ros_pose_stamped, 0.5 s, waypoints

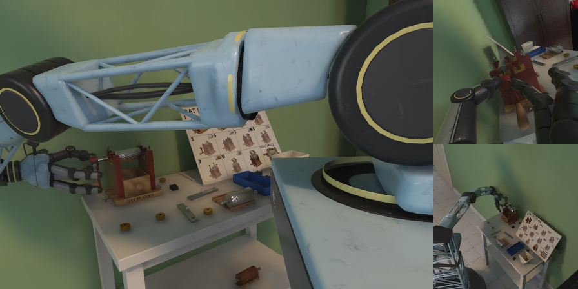R 688 -503 930, -81 -59 -3, -51 72 -47, 16, tips 0 -21 175, 30 94 176, 0 18 178, -30 94 176. Base. Camera 216 295 1155, 9 -97 -22, -100 -9 -4
pose: {position: {x: 0.6881, y: -0.5026, z: 0.9300}, orientation: {x: 0.051, y: -0.717, z: 0.369, w: 0.589}}
gripper: {position: 0.0155}
thumb: {thumb_x: 0.0000, thumb_y: -0.0207, thumb_z: 0.1748}
index: {index_x: 0.0303, index_y: 0.0943, index_z: 0.1761}
middle: {middle_x: 0.0000, middle_y: 0.0181, middle_z: 0.1776}
ring: {ring_x: -0.0303, ring_y: 0.0942, ring_z: 0.1763}
base: {forward: 0.0000, left: 0.0000, turn_left: 0.000}

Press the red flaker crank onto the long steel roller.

pose: {position: {x: 0.6863, y: -0.5038, z: 0.9301}, orientation: {x: 0.051, y: -0.717, z: 0.369, w: 0.589}}
gripper: {position: 0.0004}
thumb: {thumb_x: 0.0000, thumb_y: -0.0010, thumb_z: 0.1664}
index: {index_x: 0.0303, index_y: 0.0940, index_z: 0.1762}
middle: {middle_x: 0.0000, middle_y: -0.0155, middle_z: 0.1606}
ring: {ring_x: -0.0303, ring_y: 0.0941, ring_z: 0.1763}
base: {forward: 0.0001, left: 0.0000, turn_left: 0.001}
